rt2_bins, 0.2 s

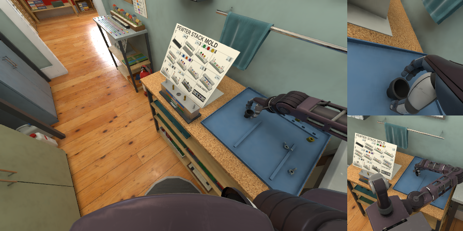R 454 -397 46, 0 0 -100, 99 -14 0, 49, tips 13 8 104, 20 70 105, 6 70 105, -8 33 56, -18 32 50. Base. Camera 122 -5 507, 57 -2 -82, -3 -100 0

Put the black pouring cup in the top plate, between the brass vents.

0 128 128 125 128 128 128 101 128 128 128 128 128 128 128 128 128 128 128 128 128 128 128 128 128 128
